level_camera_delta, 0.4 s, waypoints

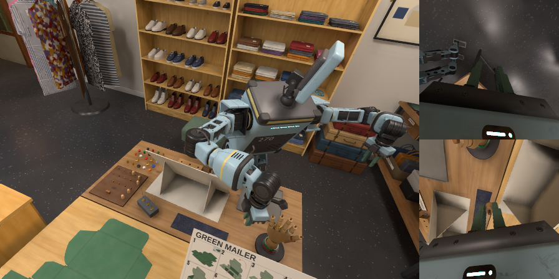R 210 685 425, -8 100 3, 10 4 -99, 15. L 884 646 768, 0 100 -1, 37 -1 -93, 32. Base. Camera 1703, 6 60 80, 100 -10 0

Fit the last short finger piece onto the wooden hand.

R638439489499540507485 L500500500
